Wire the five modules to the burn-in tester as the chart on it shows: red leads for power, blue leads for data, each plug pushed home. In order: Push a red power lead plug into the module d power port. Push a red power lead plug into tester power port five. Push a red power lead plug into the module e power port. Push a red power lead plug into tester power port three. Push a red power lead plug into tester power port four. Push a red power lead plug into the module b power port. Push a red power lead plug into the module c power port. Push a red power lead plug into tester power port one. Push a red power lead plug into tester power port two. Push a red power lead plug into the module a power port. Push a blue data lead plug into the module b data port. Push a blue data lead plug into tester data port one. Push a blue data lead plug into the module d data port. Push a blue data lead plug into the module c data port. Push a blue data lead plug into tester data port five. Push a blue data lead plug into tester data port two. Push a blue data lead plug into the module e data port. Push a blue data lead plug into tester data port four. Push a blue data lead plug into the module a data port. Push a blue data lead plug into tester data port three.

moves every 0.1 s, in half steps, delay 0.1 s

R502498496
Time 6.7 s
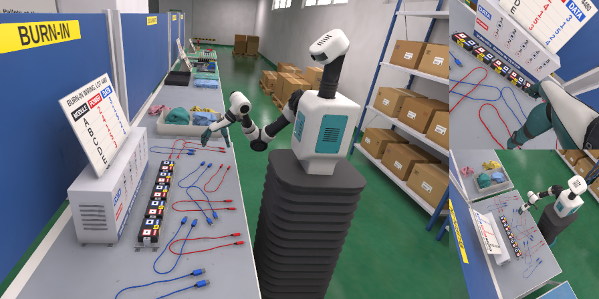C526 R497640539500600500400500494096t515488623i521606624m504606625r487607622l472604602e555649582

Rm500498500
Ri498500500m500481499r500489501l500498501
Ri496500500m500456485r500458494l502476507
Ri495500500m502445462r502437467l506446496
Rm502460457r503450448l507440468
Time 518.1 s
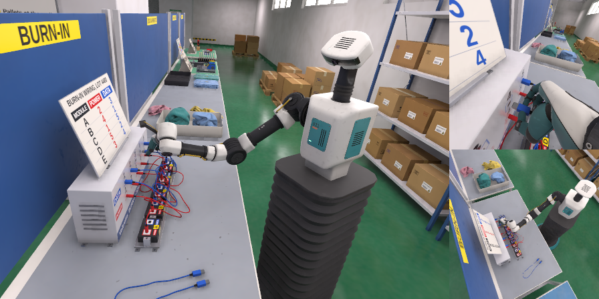C526 R418653531453588501490494599004t520532607i519558608m506545562r490543555l478542550e518637521

R494496499
R496496500
R496496500
R494496499
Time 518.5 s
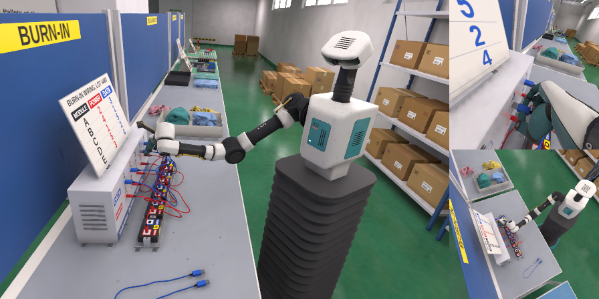C526 R416653531454589501489493599004t520532607i519558608m506545562r490543555l478542550e517636521

hold
hold
Rt501509496i501489493
Rt502511495i502487492
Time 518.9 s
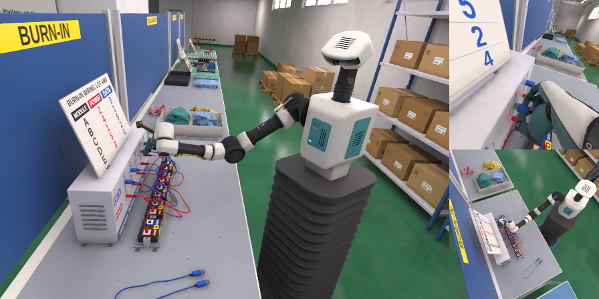C526 R415653531454589501489493599004t519532607i519558608m506545562r490543555l478542550e516635520

Rt502513493i503486491
Rt502515492i504485490
Rt502517491i504484489
R500496500i504483488
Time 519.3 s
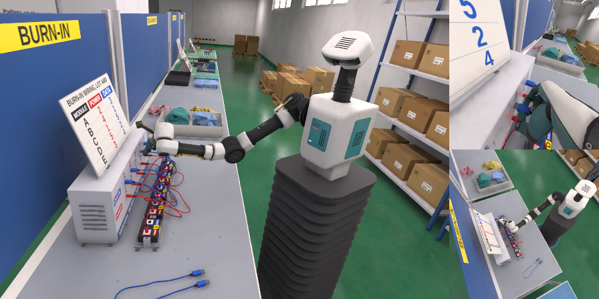C526 R415653530454589501489493599004t520532607i518557608m506545562r490543555l478542550e516635520

R496496500
R492494498
R490494497
R492496498
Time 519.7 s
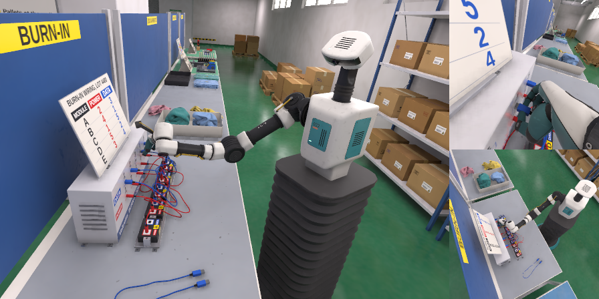C526 R414653530454589501489493599004t520532607i518557608m506545562r490543555l478542550e516635520

hold
R495494497
hold
hold
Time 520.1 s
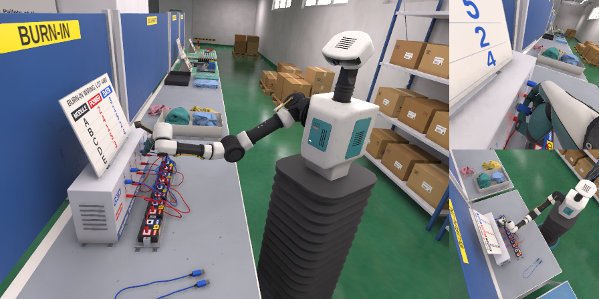C526 R414653530454589501489493599004t519532607i518557608m506545562r490543555l478542550e515634519

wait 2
R494494499
R490494497
R489494496
R489494496
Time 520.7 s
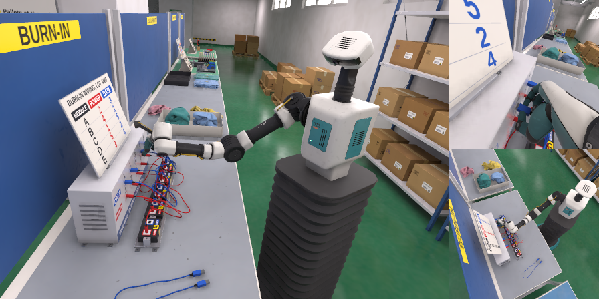C526 R414653530454589501489493599004t519532607i518557608m506545562r490543555l478542550e515633519

hold
R490494497
hold
hold
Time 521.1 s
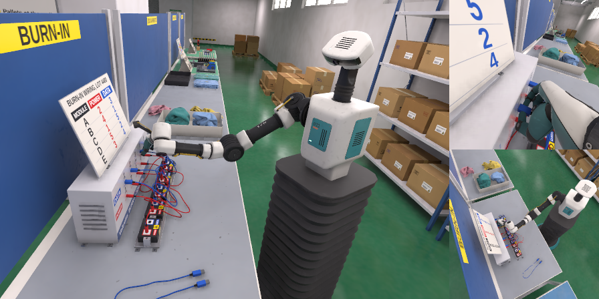C526 R413653530454589501489493599004t519532607i518557608m506545562r490543555l478542550e515633519

hold
R504496497
R510496499
R512496500
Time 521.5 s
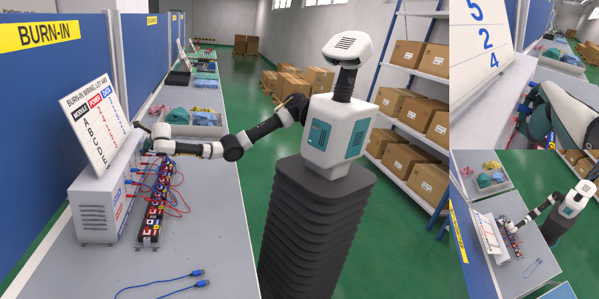C526 R413653530454589501489493599004t519532607i518557608m506545562r490543555l478542550e515633519

Rt502516492i503485490
Rt502517491i504484489
Rt502518490i504483488
hold
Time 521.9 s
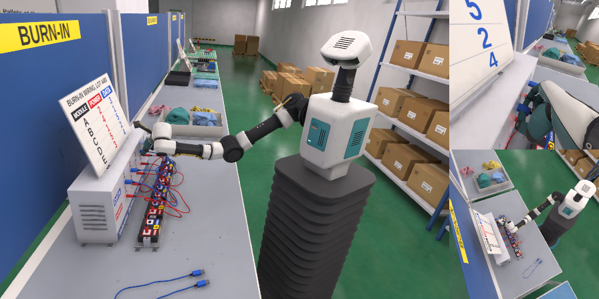C526 R413653530454589501489493599004t520532607i518557608m506545562r490543555l478542550e515634519

R504496500t500509496i502491495
R503496499t499500500i501500500
Rt500498500i500502500
Rt500495502i499504500
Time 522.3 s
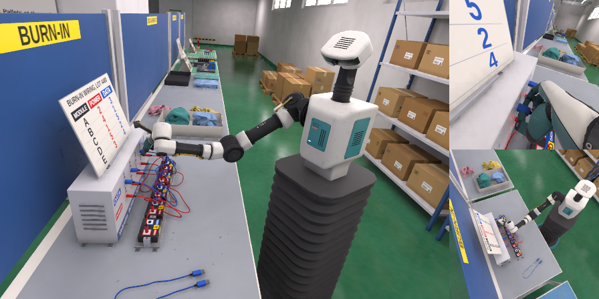C526 R413653530454589501489493599006t520532608i519559609m506545562r490543555l478542550e515633519

R504494500t499491500i498511499m500499503r500499502l500499501
R512488500t498492500m500499506r500496503l501498505
R521476500t497498499i499506500r500499505l500499504
R530464500t498501499i500501500m500500506r500499504l501498504
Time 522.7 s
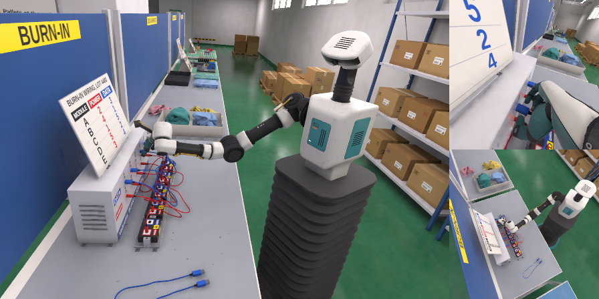C526 R415652530454589501489493599018t518523608i517569608m506544567r490540559l478540554e516634520

R537448500m500500506r500500506l500499504
R546438500m500499505l501499504
R548432499499496497500r500500504
R549436502496486491500
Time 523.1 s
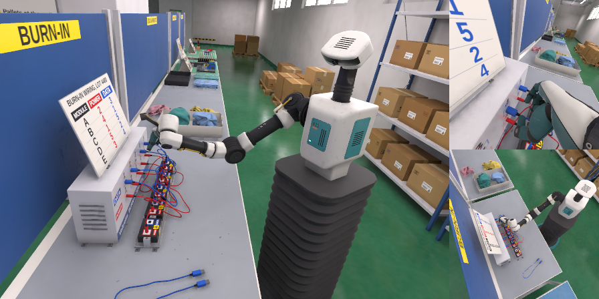C526 R423641530454589500488493599016t517525607i517569608m507543574r490540565l479539559e517637522

R539454503492468482500t500502499i500498499
R527478501488448473500t500505498i501495498m500500499r500500499l500501499
R519496494486434467500t500502499i500498499m499500500r499500500l500500501
R520504488488428468500t500504499i500497499m500500499r500500499l500500499
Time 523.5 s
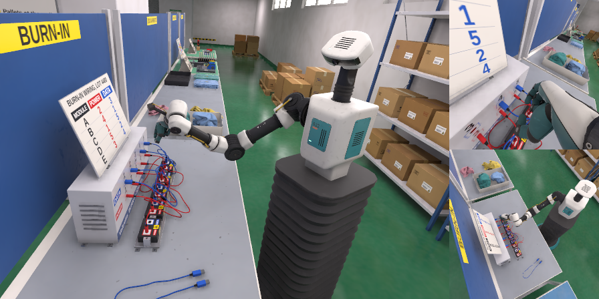C526 R428636530468594485464502593012t517528606i518566606m506543573r490540565l479539558e517637529

R526504482490424472500t500499501i500502501m500500501r500500501l500500501
R530504478494424474500
R536504476496426477500
R540506476497426480500
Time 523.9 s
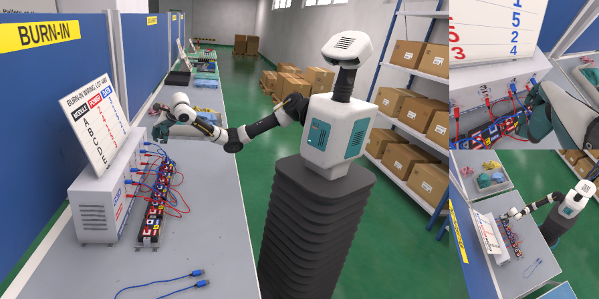C526 R435638525502596471422519559013t517527606i518567607m506543574r490540566l479539559e517634545

R544508478496426482500
R546510478496426482500
R550512479495426484500
R553514481494428485500
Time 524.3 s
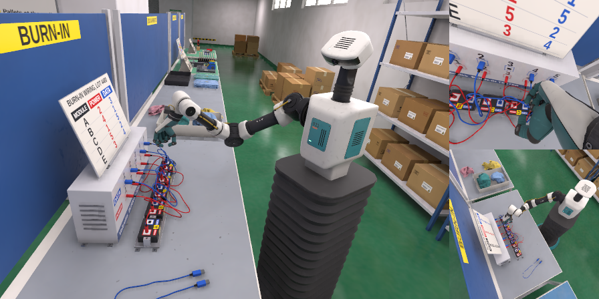C526 R445641521527594477406530515013t517527606i518567607m506543574r490540566l479539560e519631556

R557514483493430487500
R559518484493430487500
R557520488493430487500
R559522489491430488500
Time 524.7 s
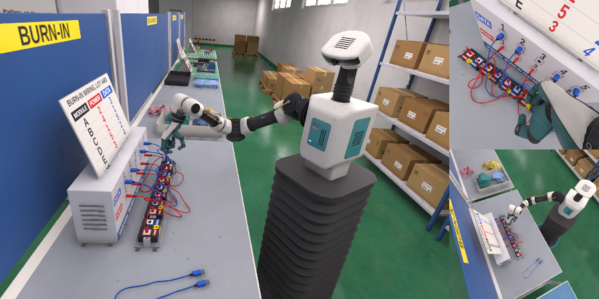C526 R456645519543590491413538469013t517527606i518567607m506543574r490540566l479539560e521628564

R561524492486430488500
R562524495483432489500
R563526498482434488500
R563530498479436488500
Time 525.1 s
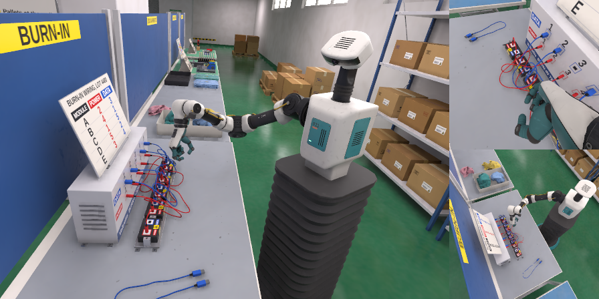C526 R467649519550587503436539434013t517527606i518567607m506543574r490540566l479539560e523627569

R564534501474436488500
R563536502470438488500
R559538505466444488500
R555540507463448489500
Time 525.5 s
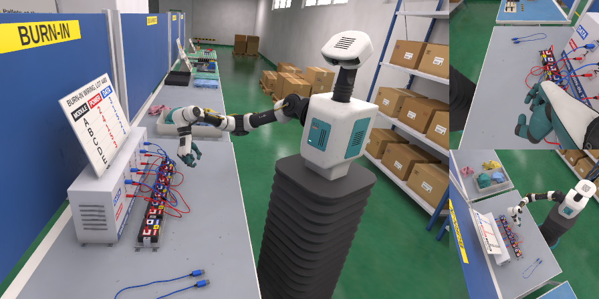C526 R479656520554584511474529408013t517527606i518567607m506543574r490540566l479539560e526626573

R551540507464456492500
R545536506467466493500
R534526505476476494500
R523518504482486495500
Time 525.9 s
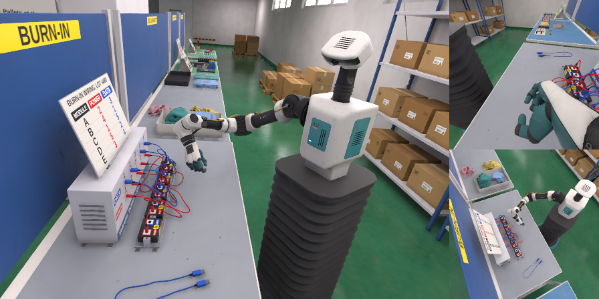C526 R489665521556582506504505400013t517527606i518567607m506543574r490540566l479539560e530628576

R515510501490492497500
hold
hold
R501496498500500500500
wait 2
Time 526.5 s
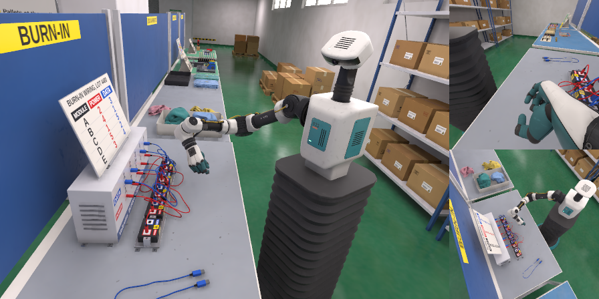C526 R491666522557582505508500400013t517527606i518567607m506543574r490540566l479539560e531629576

B504504502
B511511507
B518519512
B525526516
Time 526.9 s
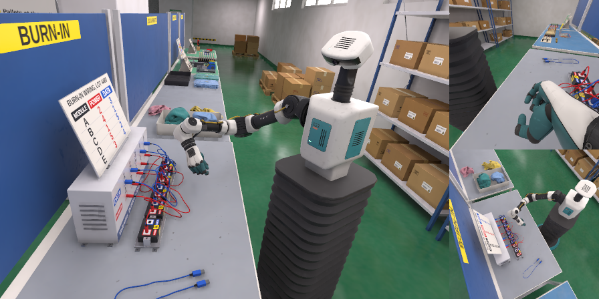C526 R490666515557582505510500400013t517527606i518567607m506543574r490540566l479539560e528629569

B532533520
R500498496 B538540524
B542544527
B544547529
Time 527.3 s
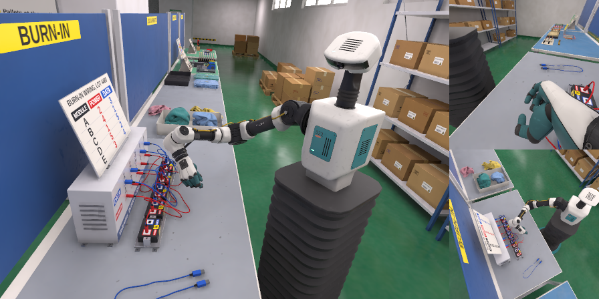C526 R484666484557582510516500401013t517527606i518567607m506543574r490540566l479539560e519629542

B547550531
B547550531
B547550531
B545549529
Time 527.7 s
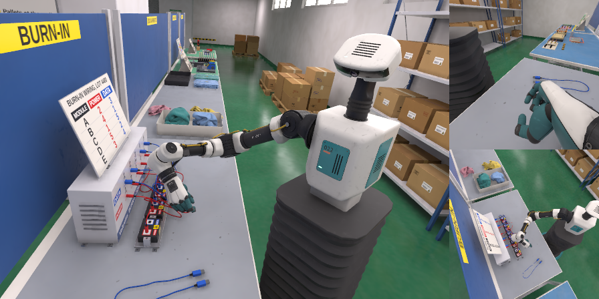C526 R480666444555582515525500403013t517527606i518567607m506543574r490540566l479539560e510628506

B542545527
B539541525
B533534522
B527528518
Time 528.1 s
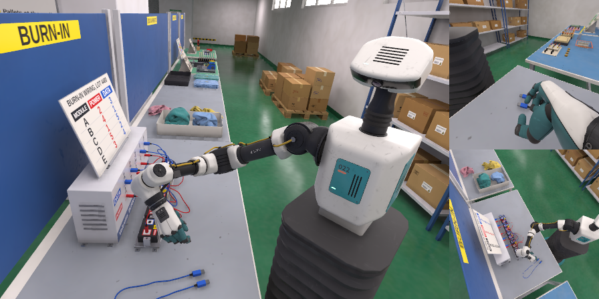C526 R480666414554582519532501405013t517527606i518567607m506543574r490540566l479539560e506628481

B521521513
B513514508
hold
hold
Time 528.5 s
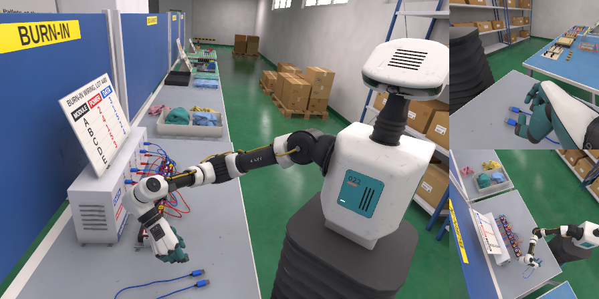C526 R481666399554582521535501406013t517527606i518567607m506543574r490540566l479539560e504628464

hold
hold
hold
hold
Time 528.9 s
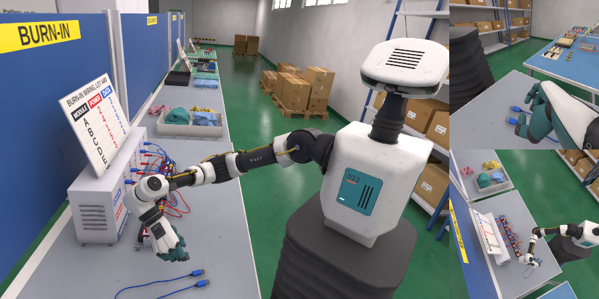C526 R481666400554582520535500406013t517527606i518567607m506543574r490540566l479539560e504629464

hold
hold
hold
R502508501
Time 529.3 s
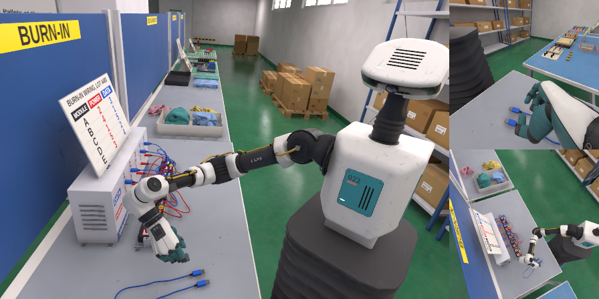C526 R481666400554582520535500406013t517527606i518567607m506543574r490540566l479539560e504629463

R503524499
R503548499
R500566500
R500572500
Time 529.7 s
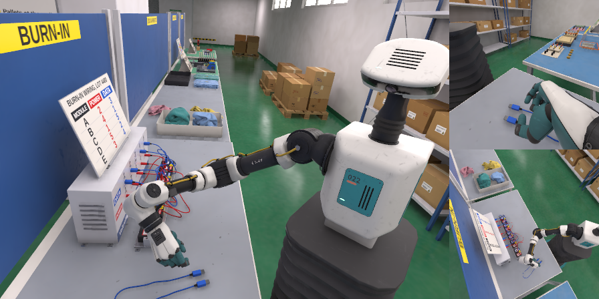C526 R481675400554582520535500406013t517527606i518567607m506543574r490540566l479539560e506633460

R500566500499502502500
R502548501
R502532501
R503514499
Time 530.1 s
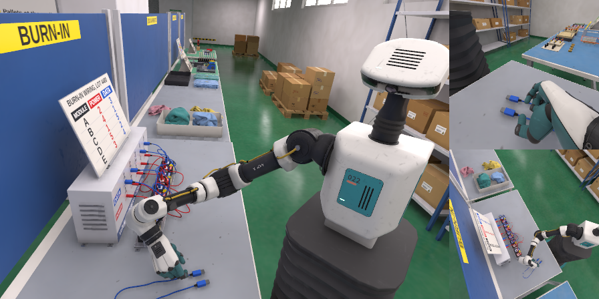C526 R481686400554582519534500406013t517527606i518567607m506543574r490540566l479539560e509639456

hold
hold
hold
R519506506500498500500
R537514511
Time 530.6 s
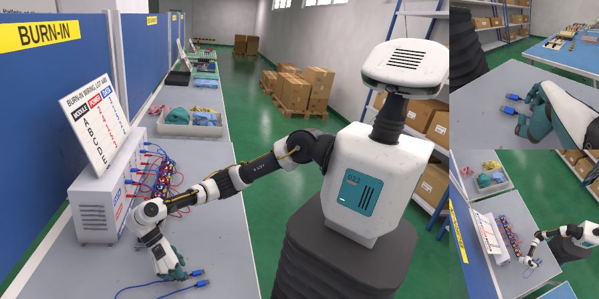C526 R481687400554582519534500406013t517527606i518567607m506543574r490540566l479539560e510639456

R549520515
R544518515
R531518510
R513518505
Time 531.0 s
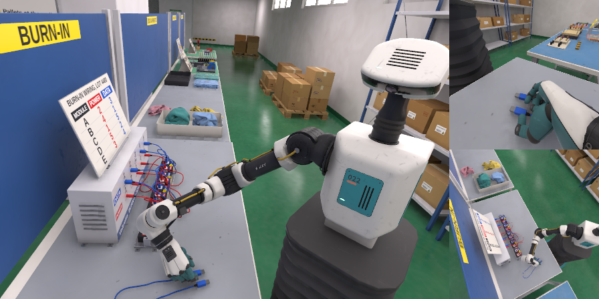C526 R489691403553582520535500406013t517527606i518567607m506543574r490540566l479539560e514639464

R501514503
R497510505
R497506510
R497506514i499499501
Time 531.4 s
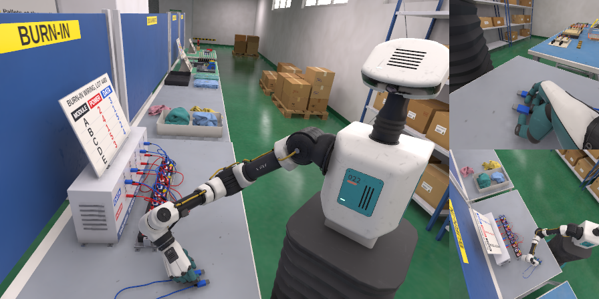C526 R489693404554582519535499406013t517527606i518568607m506543574r490540566l479539560e514640463

R496506516503500499500
R497506514
R496502511i499501501
R499496511
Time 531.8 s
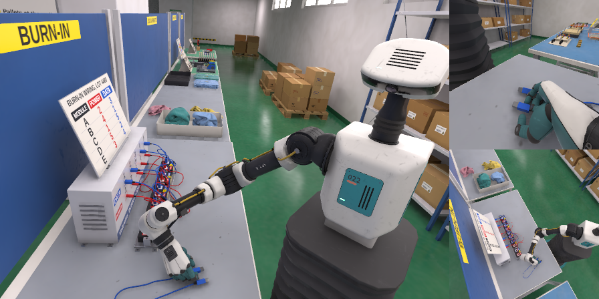C526 R488695407554582519535499406013t517527606i517566608m506543574r490540566l479539560e514639464

R502486505
R501478498i500500499
R490474492
R479476488
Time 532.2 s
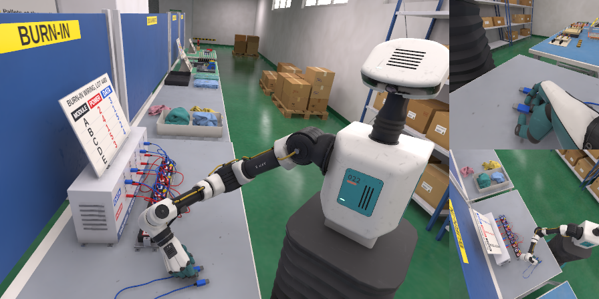C526 R488692408554582520535500406013t517527606i517567608m506543574r490540566l479539560e513638466

R473478487
R472478485
R472478485
R475478487
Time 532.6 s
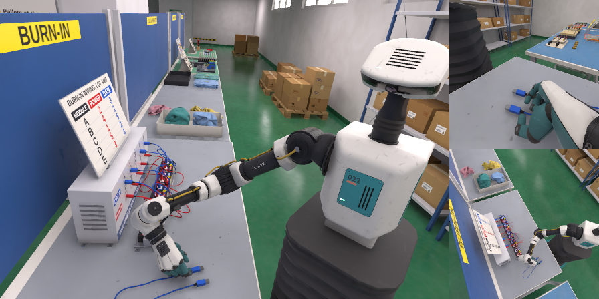C526 R481688405554582520535500406013t517527606i517567607m506543574r490540566l479539560e510637460

R484484491
hold
hold
hold
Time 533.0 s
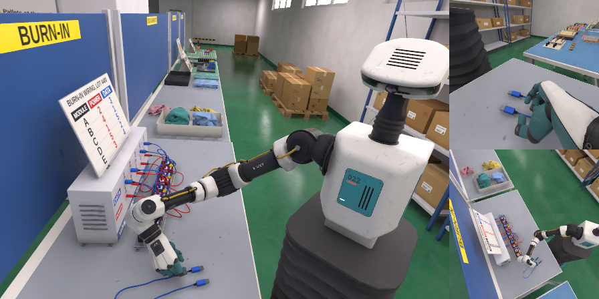C526 R479686404554582520535500406013t517527606i517567607m506543574r490540566l479539560e509637457

hold
R511500501
R519504503
R528510506
R534514509499498502500
